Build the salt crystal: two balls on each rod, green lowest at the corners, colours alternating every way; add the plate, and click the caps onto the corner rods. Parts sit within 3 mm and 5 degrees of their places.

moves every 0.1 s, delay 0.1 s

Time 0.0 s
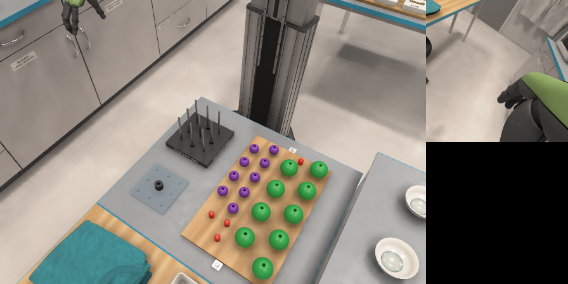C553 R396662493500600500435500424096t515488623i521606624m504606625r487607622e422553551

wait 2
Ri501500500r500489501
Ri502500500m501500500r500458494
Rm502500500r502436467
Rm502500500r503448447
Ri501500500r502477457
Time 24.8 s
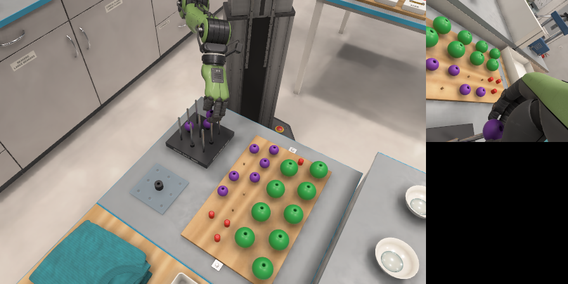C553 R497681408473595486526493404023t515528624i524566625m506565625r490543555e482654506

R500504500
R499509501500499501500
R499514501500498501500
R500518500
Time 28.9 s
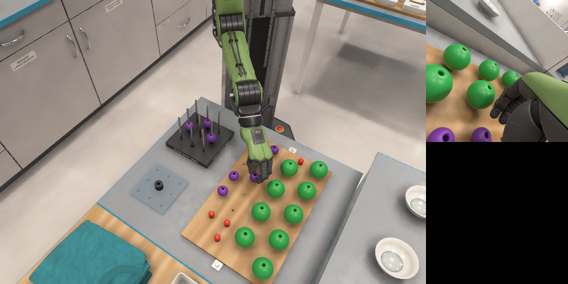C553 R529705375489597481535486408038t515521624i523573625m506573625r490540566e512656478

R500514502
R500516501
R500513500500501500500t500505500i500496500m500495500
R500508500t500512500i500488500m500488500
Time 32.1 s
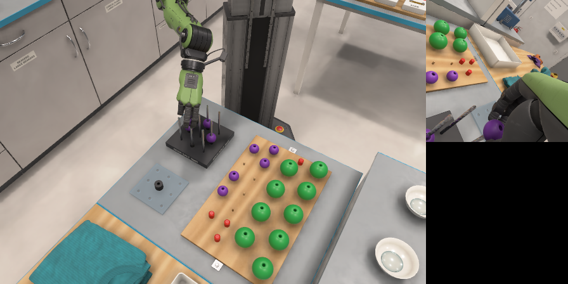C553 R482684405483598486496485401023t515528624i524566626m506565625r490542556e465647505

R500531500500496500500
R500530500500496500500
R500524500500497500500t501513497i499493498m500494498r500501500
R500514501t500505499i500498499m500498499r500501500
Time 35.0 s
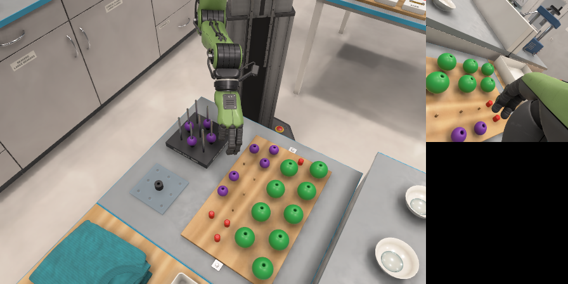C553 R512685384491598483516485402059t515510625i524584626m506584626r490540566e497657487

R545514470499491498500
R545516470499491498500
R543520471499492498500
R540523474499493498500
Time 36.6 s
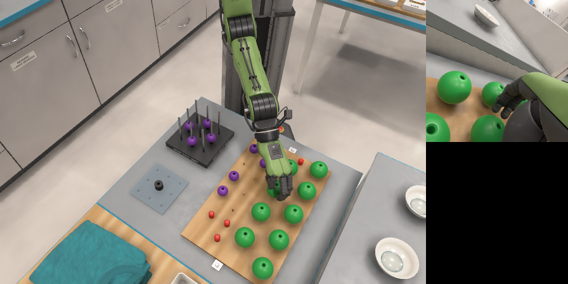C553 R542707364498598481533483407059t515510625i524584626m506584626r490540566e519652466

R500504500t500511500i500489500m500493500
R500501500t500505499i499498499m500498499
Rt501510498i499497499m500496498r500501498
Rt502517497i499494499m500493498r500500497
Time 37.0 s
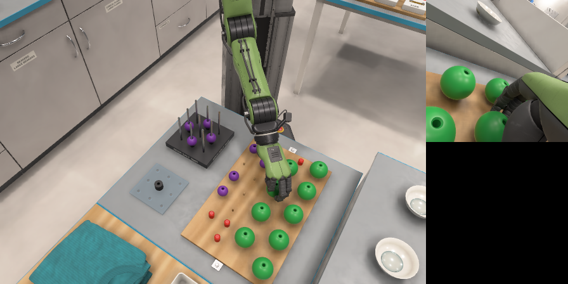C553 R542710364498598481533483407046t515516625i524578625m506577626r490540566e519651465

R500498500i499492499m500492498r500500497
R500491500t501517497i499490499m500491498r500500497
R499482501m500490498r500500497
R492471506500501500500
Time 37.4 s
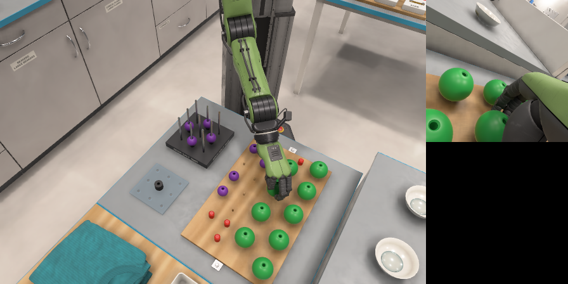C553 R541708364498598481533483407044t515518624i524578625m506576625r490540562e519651466

R483463512500503499500m500491498r500501497
R473463518500506499500
R466468523500507499500
R462473525500509500500r500501498
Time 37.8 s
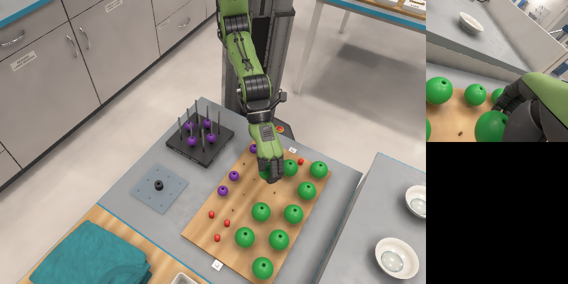C553 R533693370497598481527482405044t515518624i524578625m506576625r490541558e516654472

R461477526501510499500
R460480527501510499500
R458482527501511500500r500501499
R458484527501511500500
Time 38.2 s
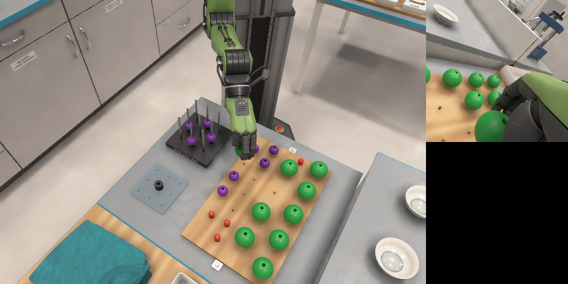C553 R517683382496598482513482402044t515518624i524578625m506576625r490542557e504657483

R457486528501511501500
R457489529500511501500
R459492527500510502500
R468498521500507502500
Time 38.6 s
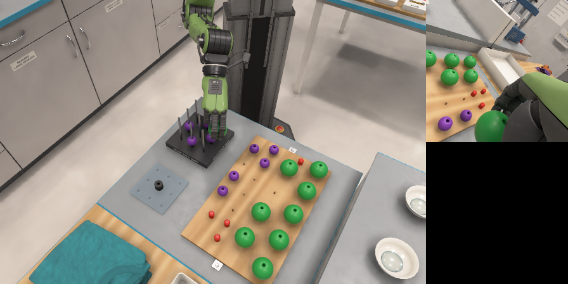C553 R499678394492598483497483402044t515518624i524578625m506576625r490543556e486656493

R479503513500504501500
R490503506
R497501502
hold
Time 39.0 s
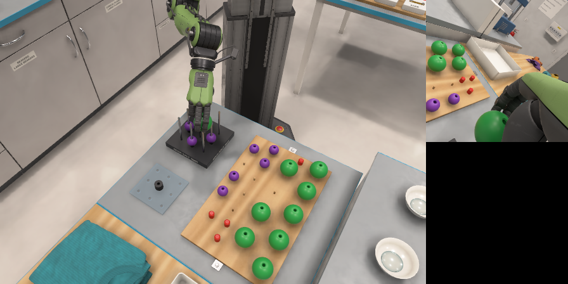C553 R491678399490598483492483402044t515518624i524578625m506576625r490543556e474652499

hold
R498503501
R498506501
R498509501500499500500
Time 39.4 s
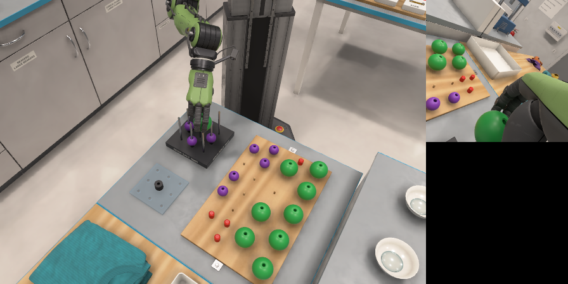C553 R490679399490598484492483402044t515518624i524578625m506576625r490543556e474652500

R500512500
R500520500500498500500
R500528501500497500500
R500533501500497500500
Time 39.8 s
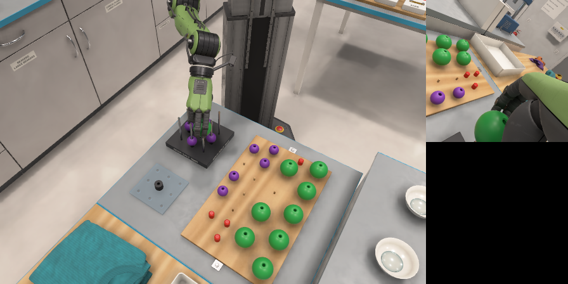C553 R490686399490598483495483402044t515518624i524578625m506576625r490543556e475652501

R499534501500497501500
R499530501500497501500t499517497
R500524501500498500500t499513498i500493499m500494499
R499514500t500504500i500498500m500498500
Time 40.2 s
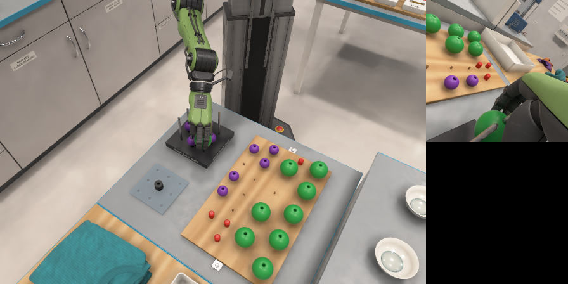C553 R490699399491598483499483401044t515518624i524578625m506576625r490543556e478653503

R499505500t501499500i500501500m500501500
Rt501498500i499502500m500502500
Rt500497500i499503500m500503500
Rt500497500i500503500m500503500
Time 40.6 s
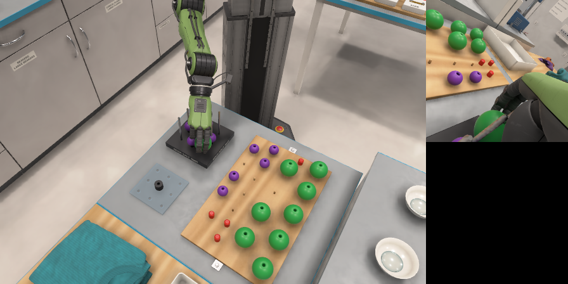C553 R490702399491598483499483401048t516516624i524580626m506578626r490543556e479653503

Rt500497500i500502500
Ri501500500r500498504
Rt499499500i500499500r500497506
Rr500497507
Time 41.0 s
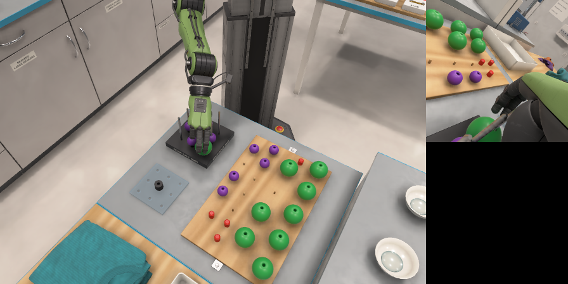C553 R490702399491598483499483401054t516513624i524582626m506581626r490542558e479653504

Rr500499506
hold
hold
R500489500500501500500r500500501
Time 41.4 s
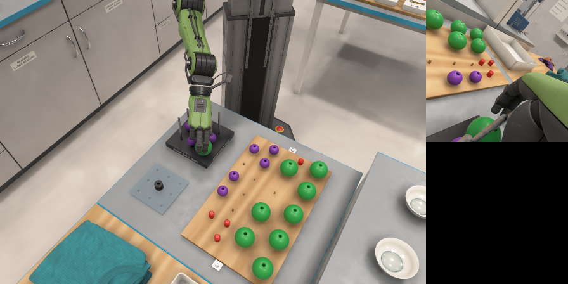C553 R490702399491598483499483401054t515512624i524581626m506581626r490540565e479653504

R500476500500502500500
R500461500500503500500
R503453498500504500500
R516463487500501500500
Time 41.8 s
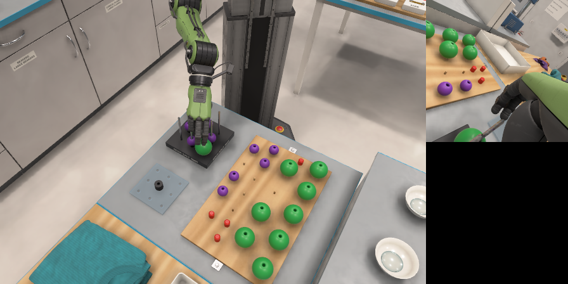C553 R490692399491598483497483402054t515512624i524581626m506581626r490540566e476652503

R529481474500497499500t500497500i500502500m500503500
R539496465500493499500
R543502462499491499500i500502500
R543505463498490499500
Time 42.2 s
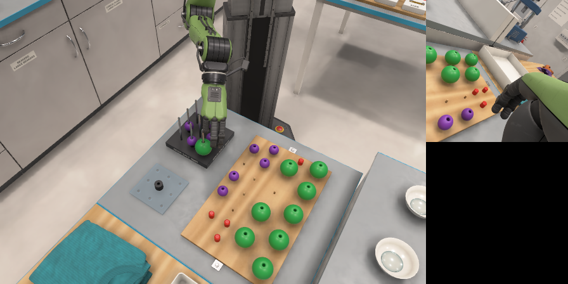C553 R503682388493598483502483402058t515510624i524583626m506583626r490540566e487656492

R542507464497490499500
R542508464497490500500
R543509464497490500500
R544511463497490500500
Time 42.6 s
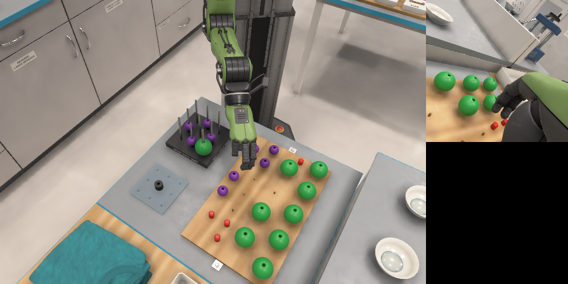C553 R518685374496598479514480403059t515510624i524583626m506584626r490540566e504656478

R543512464497491500500
R542513465497492500500
R541516465497492500500
R539519467498493500500
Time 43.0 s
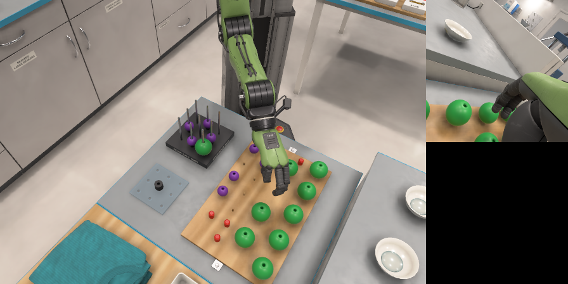C553 R536690358499597475527476407059t515510624i524583626m506584626r490540566e516651464

R534522471499495500500
R523521480499497499500
R512517490
R504510498
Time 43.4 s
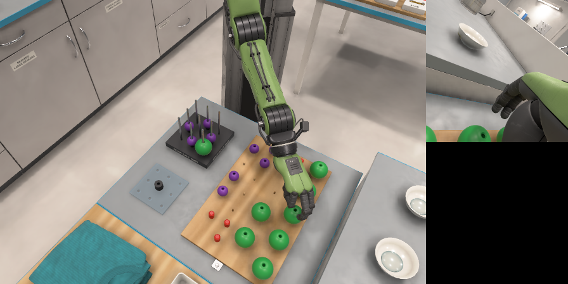C553 R551699345501596473535475410059t515510624i524583626m506584626r490540566e523642449

R501503500
hold
hold
hold
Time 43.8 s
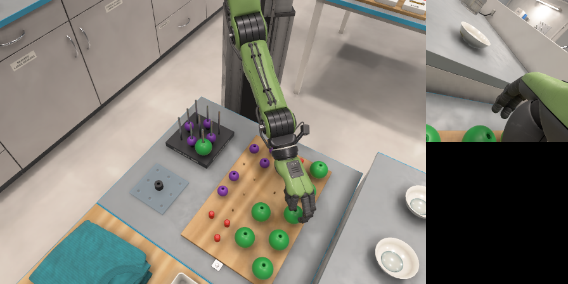C553 R552701345501596473534474410059t515510624i524583626m506584626r490540566e523641447

hold
R499507501
R499514501
R499517500
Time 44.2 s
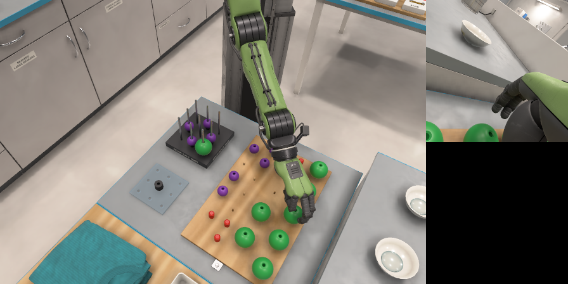C553 R551703345501596473534474410059t515510624i524583626m506584626r490540566e523640447

R499515500
R499513500500500500500
R500508500t500505500i500496500m500495500
R500505500t500512500i500489500m500489500
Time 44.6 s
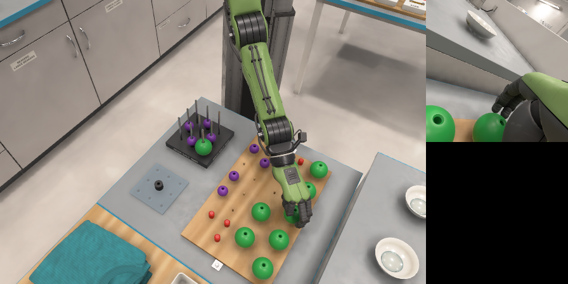C553 R551709345501596473534474410059t515510624i524583626m506584626r490540566e523638443

Rt500505500i500498500m500497499
R500501500i500498500m500497500
Rt501504499i499497499m500497499
Rt501511499i499492499m500493499r500501498
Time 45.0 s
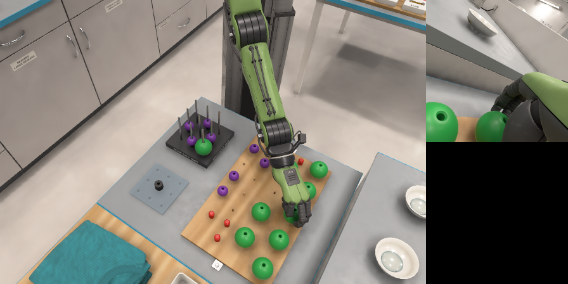C553 R551710345501596473534474410049t515515625i524579626m506578625r490540566e523637442

R500499500t501517497i499490499m500491498r500500497
R500496500t501517497
R500490500t501518497i499490499m500491498r500500497
R498481502r500500497
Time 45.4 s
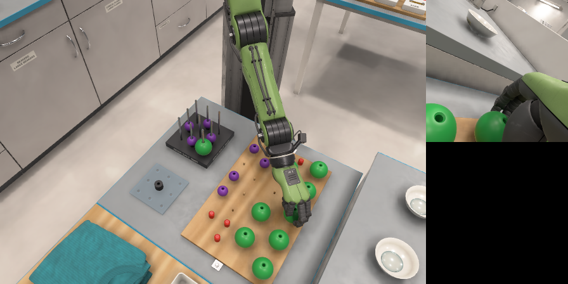C553 R551709345501596473534475410045t515517624i524577626m506576625r490540563e523637443

R495473505
R488469511500501500500r500501497
R480469518500503500500
R471471525500504500500
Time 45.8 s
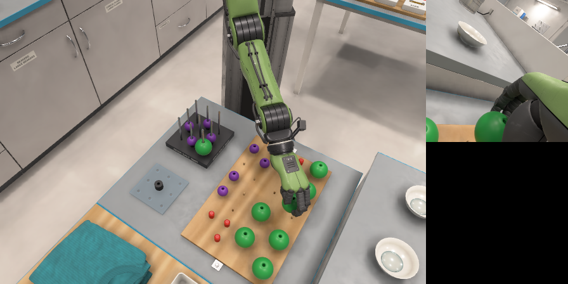C553 R549699347501596473534474409044t515517624i524577626m506575625r490541560e522644451

R465473529499505500500r500501497
R461477531500506501500
R460481532500506501500
R459483533500507501500
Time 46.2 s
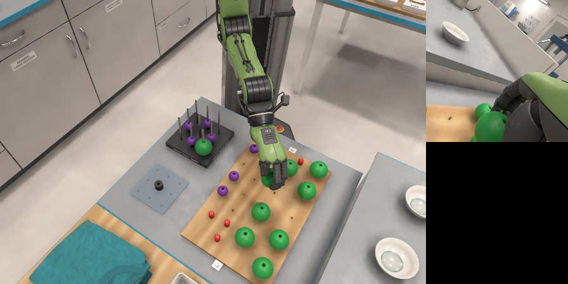C553 R533686361498596473526474407044t515517624i524576626m506575625r490542556e516652466

R458486534500508501500
R457488534500508501500
R457489534499508501500
R457490534499508501500
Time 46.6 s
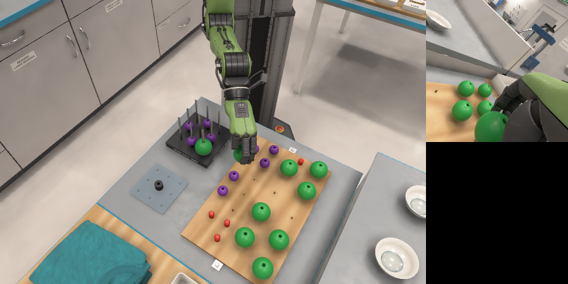C553 R518681374494596473517474405044t515517624i524576626m506575625r490542556e503657480

R458492534499508501500
R457494535499508501500
R457495535499507501500
R457496535498505501500
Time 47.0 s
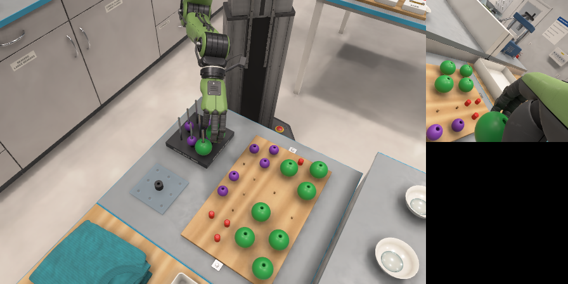C553 R497677391490595472505472404044t515517624i524576626m506575625r490542556e484655495

R457497535498503500500
R458499534500501499500
R461500531502499498500
R472503522503497498500
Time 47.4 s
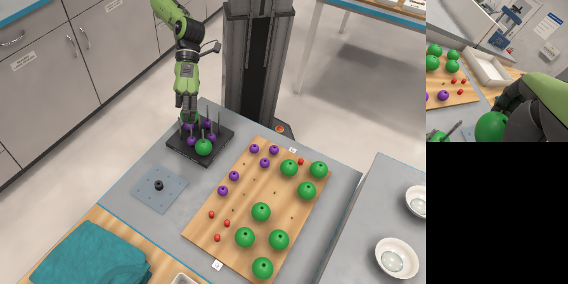C553 R479676406490595471502471404044t515517624i524576626m506575625r490542556e454639509

R482506514503497498500
R492505507502498499500
hold
hold
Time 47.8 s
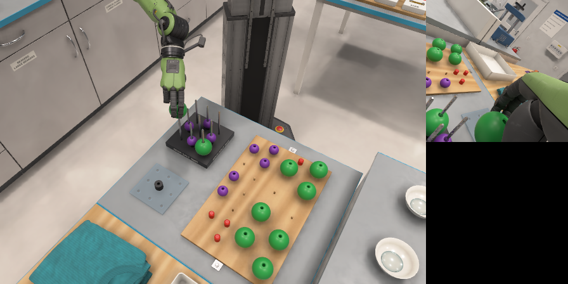C553 R473678411493596474505474404044t515517624i524576626m506575625r490542556e438622510

hold
R499503500500500501500t500518497r500501500
R498507500
R498511500
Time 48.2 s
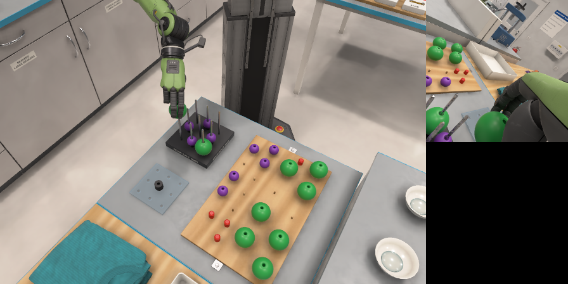C553 R473679411492596474505474404044t514517624i524576626m506575625r490543556e438622510

R500514501500501500500
R500523501
R500532500
R499537500
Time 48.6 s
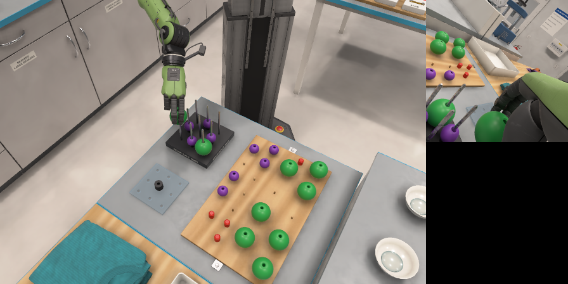C553 R473685411492596474505474403044t514517624i524577626m506576625r490543556e444628513

R499537500
R499533500
R499527501t500513498i499493499m500493498
R499515500t500505500i500498500m500498500
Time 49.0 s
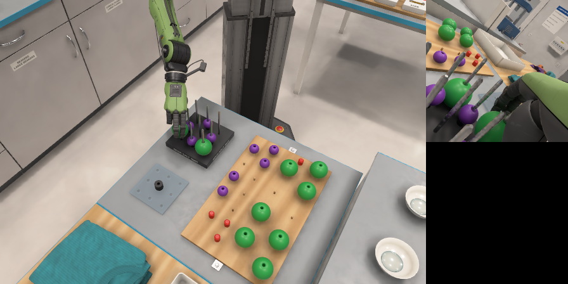C553 R473701411492596474505474404044t514517624i524577626m506576625r490543556e455638515

Rt500499500i500501500m500501500
Rt500498500i500502500m500502500
R499500501t500497500i500503500m500503500
Rt500496500i500504500m500504500
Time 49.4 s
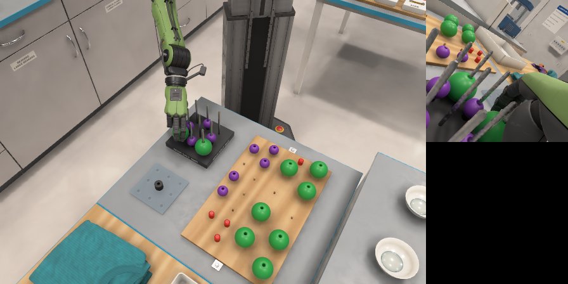C553 R472704411492596474505474403049t515515625i524579626m507578626r490543556e458640515

hold
Rr500499503
Rt500500499i499500500r500498506
Rt500501500r500497507
